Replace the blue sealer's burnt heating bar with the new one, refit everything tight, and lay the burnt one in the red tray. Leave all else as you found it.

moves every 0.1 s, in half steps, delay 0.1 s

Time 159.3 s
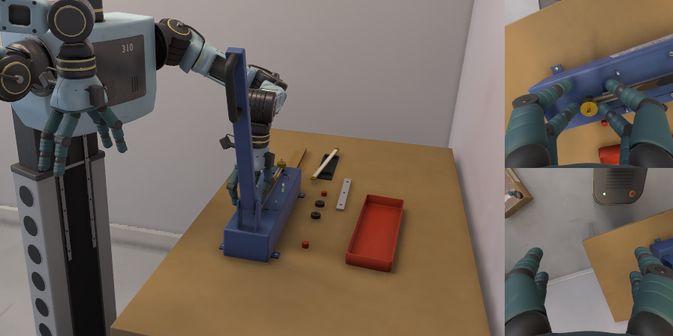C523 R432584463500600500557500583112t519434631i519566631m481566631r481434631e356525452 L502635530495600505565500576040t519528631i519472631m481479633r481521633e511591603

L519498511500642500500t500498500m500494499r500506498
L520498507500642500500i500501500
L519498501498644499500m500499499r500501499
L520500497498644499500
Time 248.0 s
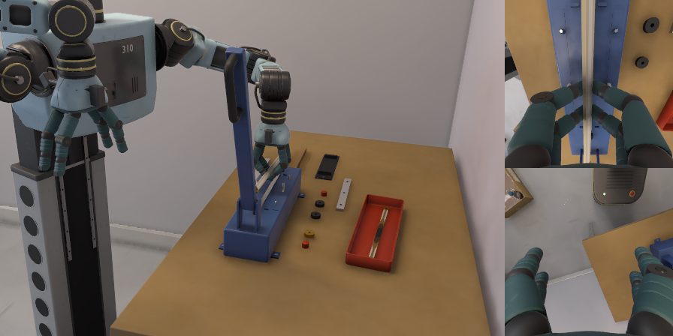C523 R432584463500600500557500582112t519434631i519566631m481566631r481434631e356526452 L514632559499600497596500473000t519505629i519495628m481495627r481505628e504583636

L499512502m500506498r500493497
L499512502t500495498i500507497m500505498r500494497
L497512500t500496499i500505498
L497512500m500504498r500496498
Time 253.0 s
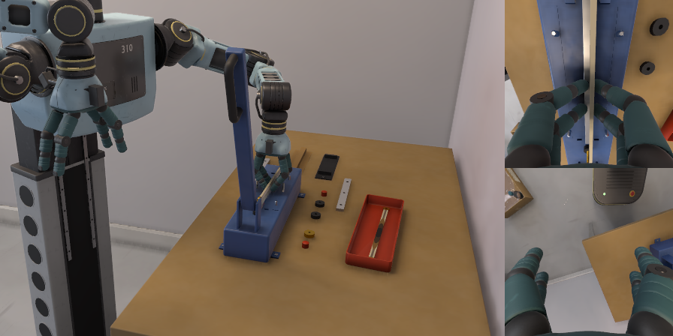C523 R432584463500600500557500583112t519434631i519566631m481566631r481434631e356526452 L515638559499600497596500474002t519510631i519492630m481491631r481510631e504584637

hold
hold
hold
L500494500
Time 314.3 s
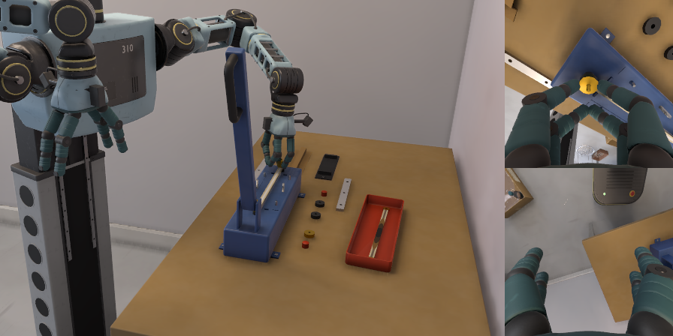C523 R432584463500600500557500582112t519434631i519566631m481566631r481434631e356526452 L519636589491600497539500408019t518517631i519482631m481493628r481507628e491559656

L495500516500594497500i499511496m500499500r500501500
L497500520500628497500t500493498i499511496
L502500521501640498500i499511496
L507498520500642500500i499511496
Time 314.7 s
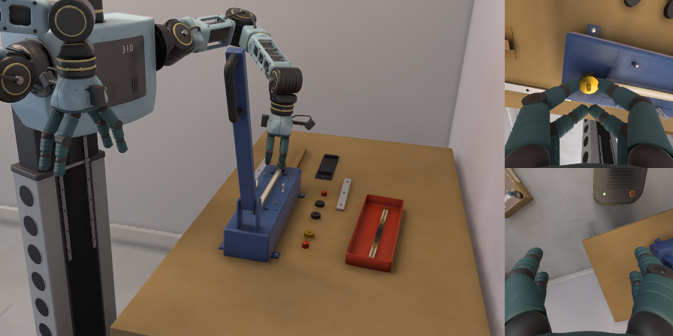C523 R432584463500600500557500582112t519434631i519566631m481566631r481434631e356526452 L518636591492600500495500400019t519518631i519482631m481492628r481508628e490558657

L510498520500642500500i499512496m500501500r500499500
L514498515500642500500t500492497i499513495r500498499
L516498512501642498500t500491497i499513495m500502499
L519500509500642500500i499513495
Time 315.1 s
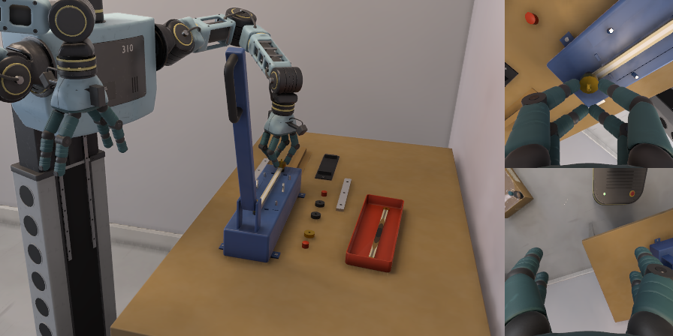C523 R432584463500600500557500582112t519434631i519566631m481566631r481434631e356526452 L521636595495600507415500448019t519518631i519482631m481492628r481507628e490558657

L519498504500644500500i499513496m500503499r500498499
L518498499500644500500t499491497i499514495m500503499r500497499
L518498496501644498500i499514495
L517498490501642498500
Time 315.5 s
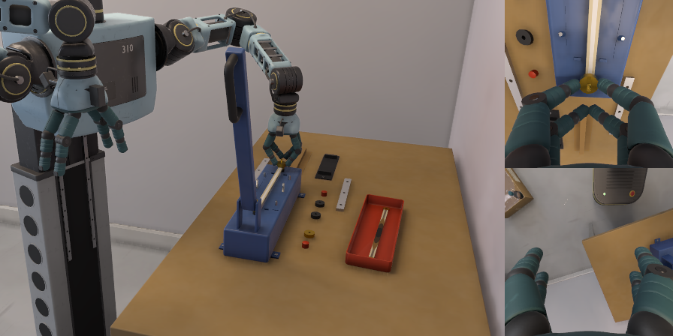C523 R432584463500600500557500582112t519434631i519566631m481566631r481434631e356526452 L524636595502600508405500531019t520517631i519482631m481493628r481507628e491558656

L497498500500500500500
hold
L496500509
hold
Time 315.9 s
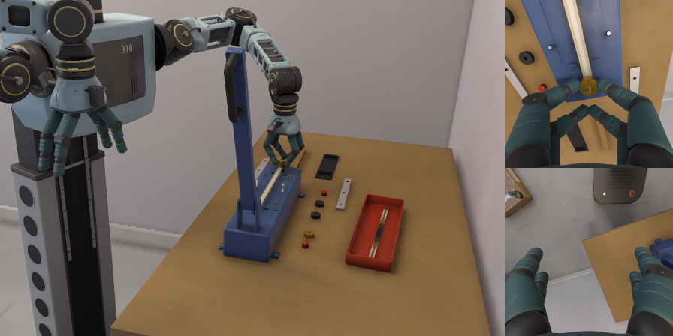C523 R432584462500600500557500582112t519434631i519566631m481566631r481434631e356526452 L525636594503600507410500544018t519517631i519483631m481493628r481507628e491558656

hold
L501500506500500500500
L504500508501516498500i500512495m500502499r500498499
L509500509501532498500
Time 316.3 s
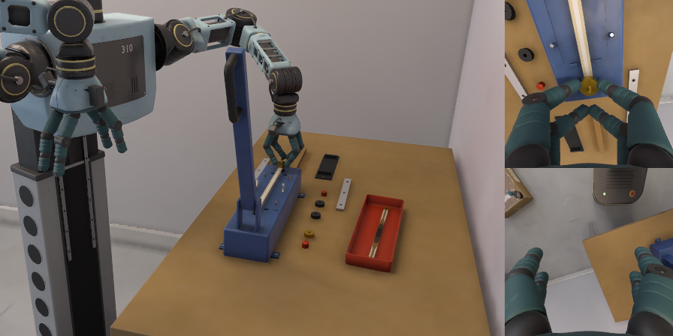C523 R432584462500600500557500582112t519434631i519566631m481566631r481434631e356526452 L525636594503600507410500543018t519517631i519483631m481493628r481507628e491558656

L509500509501544498500
L510500507501548498500
L509500504501548498500
L510500503500550500500
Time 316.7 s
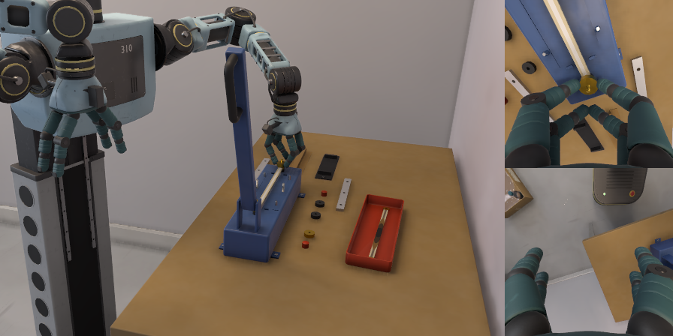C523 R432584462500600500557500582112t519434631i519566631m481566631r481434631e356526452 L526636594506600507424500565019t520517631i519482631m481493628r481507628e491558656

L508500499500550500500i500514495
L506500499500548500500
L503500500500532500500
L502500501500516500500
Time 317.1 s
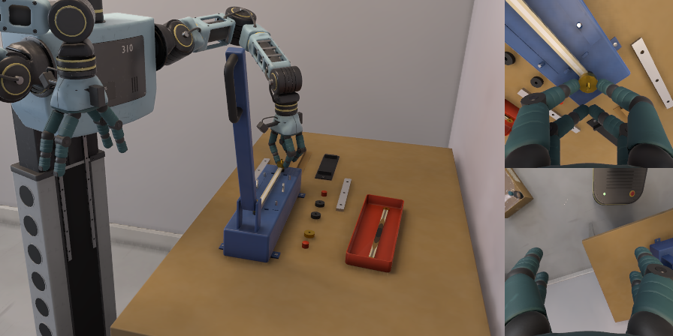C523 R432584463500600500557500583112t519434631i519566631m481566631r481434631e356526452 L527636594507600505446500584018t520516631i519482631m481493628r481507628e490557657

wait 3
Lt499496499i500507498m500501500r500499500
Lt500499500i500501500m500499500r500499500
Lt500502500i500498500m500498500r500502500
Lt500504500i500496500m500496500r500504500
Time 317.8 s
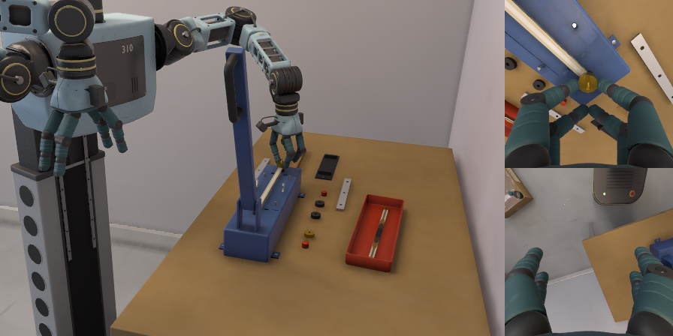C523 R432584463500600500557500582112t519434631i519566631m481566631r481434631e356526452 L527636594507600504449500586020t520517631i519480631m481492628r481507628e490557657

Lt500508500i500493500m500489502r500512502
Lt499507500i500493500m500487502r500513502
L497498500t499504500i500498500m500489502r500512502
Lm500492502
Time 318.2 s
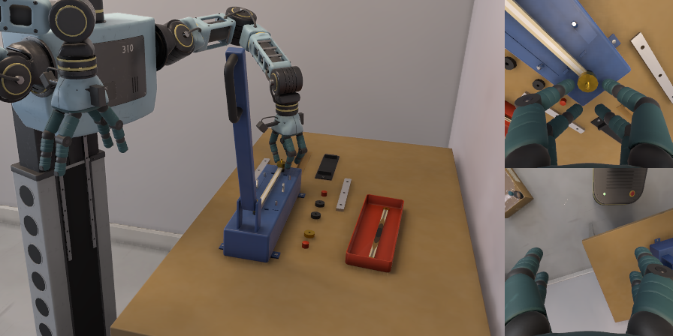C523 R432584463500600500557500582112t519434631i519566631m481566631r481434631e356526452 L527636594507600504449500586035t519525631i519474631m481482629r481518630e490557657

Lr500505501
hold
L498492499
L498482499500498500500m500499500
L500468493500486500500
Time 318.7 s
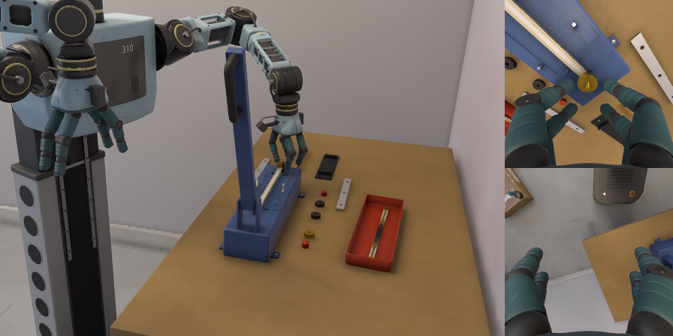C523 R432584463500600500557500582112t519434631i519566631m481566631r481434631e356526452 L527636594507600504449500586034t519525631i519475631m481476631r481524631e490557657

L503456482500468500500
L506452465499440502500
L515456446496412502500
L520468433496390502500
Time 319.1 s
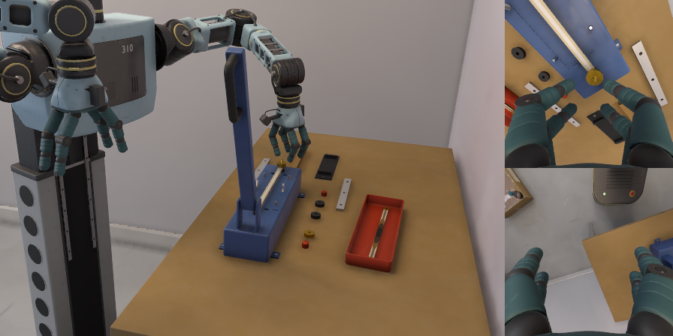C523 R432584463500600500557500582112t519434631i519566631m481566631r481434631e356526452 L528629591506600505435500576034t519525631i519475631m481476631r481524631e492559656

L524480423496378502500
L525490422494374501500e548584424
L523496421494374501500
L523498425494374498500
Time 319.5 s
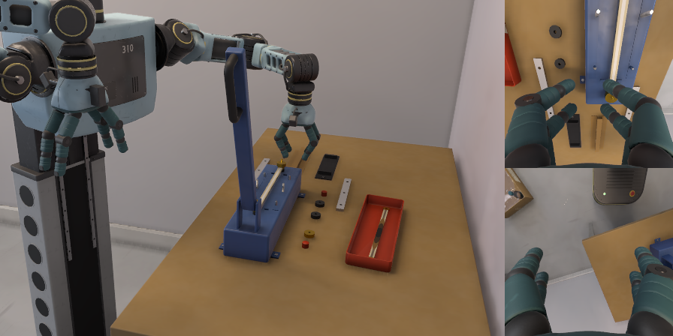C523 R432584463500600500557500582112t519434631i519566631m481566631r481434631e356526452 L532625578501600505401500516034t519525631i519475631m481476631r481524631e500576645

L523498428495374496500
L522498432495374496500
L522498437495374496500e523516442
L517500440496374495500
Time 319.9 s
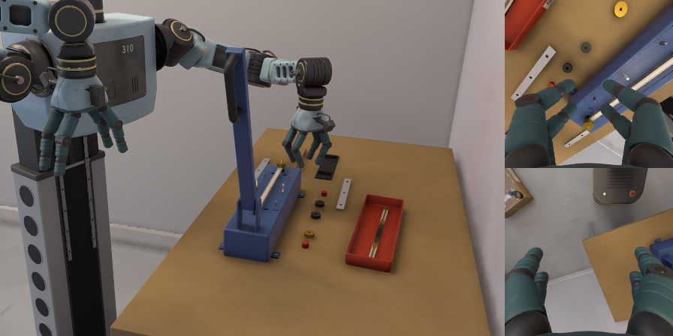C523 R432584463500600500557500582112t519434631i519566631m481566631r481434631e356526452 L537624565498600502418500443034t519525631i519475631m481476631r481524631e506585632

L515498442498374493500e519502450
L510498443498374493500e518504449
L507498443498374493500e519496447
L503502445499374494500e514500451
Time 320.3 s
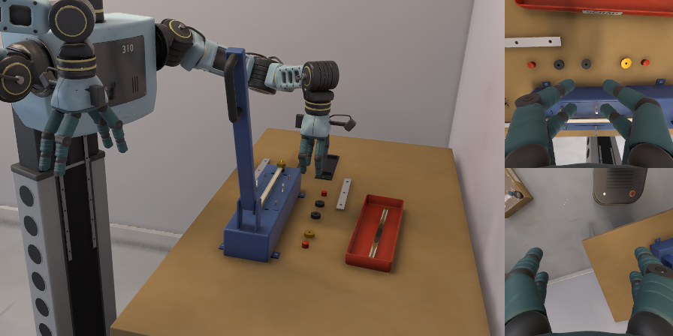C523 R432584463500600500557500582112t519434631i519566631m481566631r481434631e356526452 L540624554500600500480500402034t519525631i519475631m481476631r481524631e510586623

L499510447502374494500e512500447
L495522452502374494500e509502450
L493534455502374494500
L490550460502382497500
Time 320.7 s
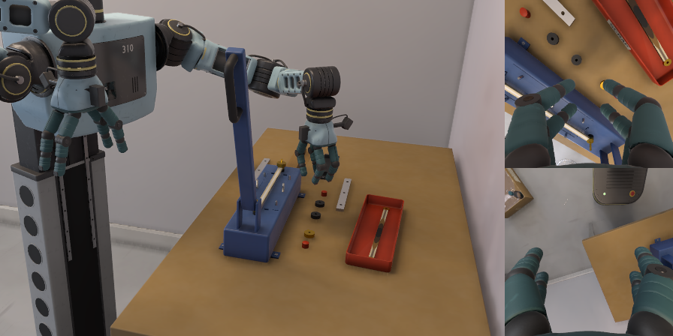C523 R432584463500600500557500582112t519434631i519566631m481566631r481434631e356525452 L541626545503600503554501416034t519525631i519475631m481476631r481524631e512586614

L489566465502396497500
L490582473502422497500
L495596484501452498500
L496592495500476500500
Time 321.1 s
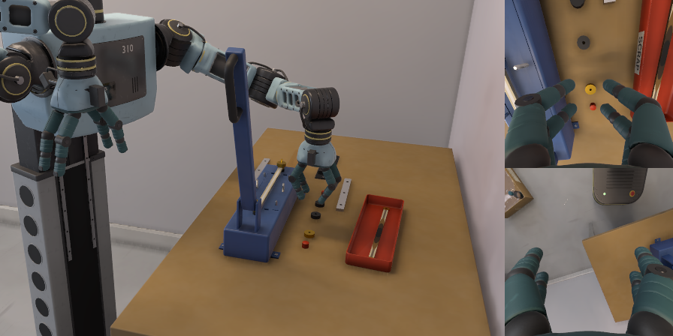C523 R432584463500600500557500582112t519434631i519566631m481566631r481434631e356526452 L539637538502600506594500465034t519525631i519475631m481476631r481524631e511591606

L497576500
L498550503
hold
hold
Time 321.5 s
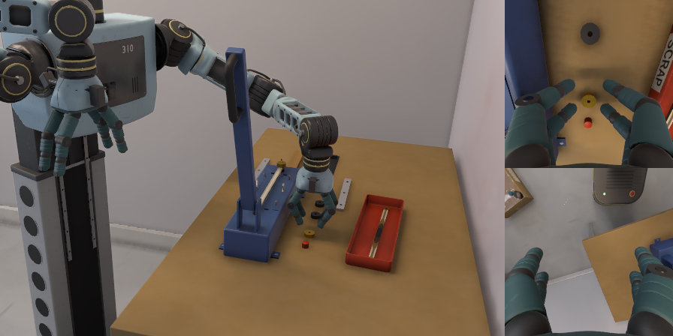C523 R432584463500600500557500582112t519434631i519566631m481566631r481434631e356526452 L539650537501600507597501475034t519525631i519475631m481476631r481524631e509595604

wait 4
L500500503
hold
hold
hold
L498506499
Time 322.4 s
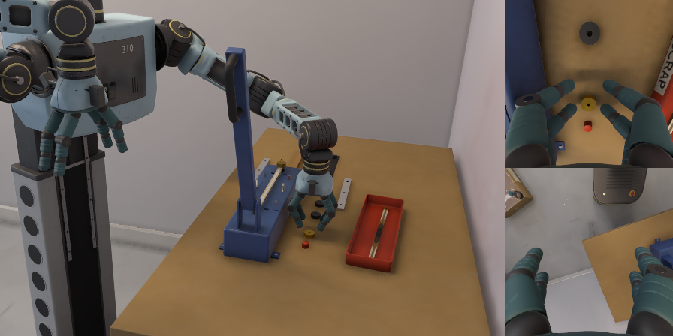C523 R432584463500600500557500582112t519434631i519566631m481566631r481434631e356526452 L539652537501600507597501475034t519525631i519475631m481476631r481524631e508596604

L498516496
L497522498
L498522499
L499514502
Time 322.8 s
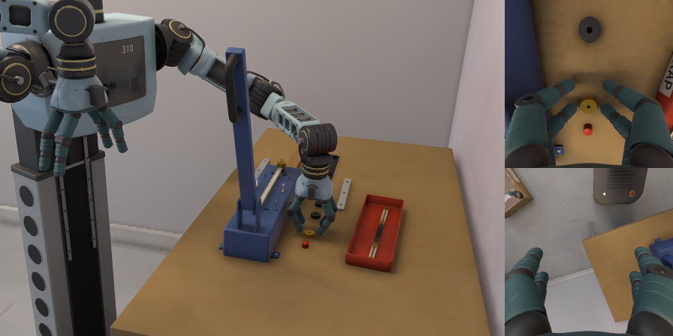C523 R432584463500600500557500582112t519434631i519566631m481566631r481434631e356526452 L539655537501600507597501475034t519525631i519475631m481476631r481524631e508596604

hold
hold
hold
Lt500494500i500505500m500505500r500496500
Lt500490500
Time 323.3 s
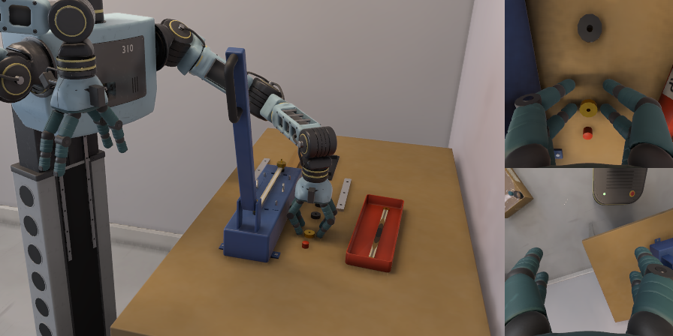C523 R432584463500600500557500582112t519434631i519566631m481566631r481434631e356526452 L539656537501600507597501475034t519525631i519475631m481476631r481524631e508597603

Lt500495500i500505500m500505500r500496500
Lt500495500i500505500m500505500r500496500
Li500505500m500505500r500496500
Lt500499500i500502500m500501500r500501500
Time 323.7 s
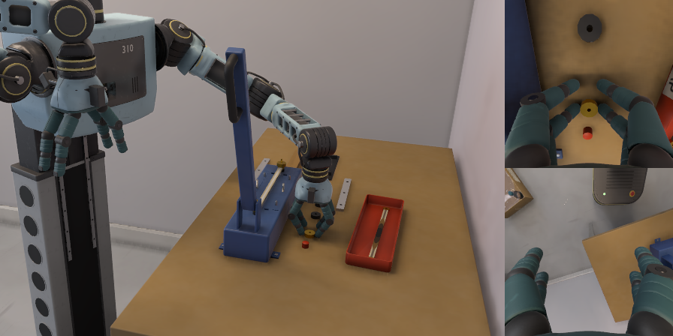C523 R432584463500600500557500582112t519434631i519566631m481566631r481434631e356526452 L539656537501600507597501475019t519517631i519481631m481481631r481520631e508597603

Lt500498499i500504498m500505498r500495499
Lt500495498i500508497m500510496r500490497
Lt500493497i500511496m500513495r500487496
hold
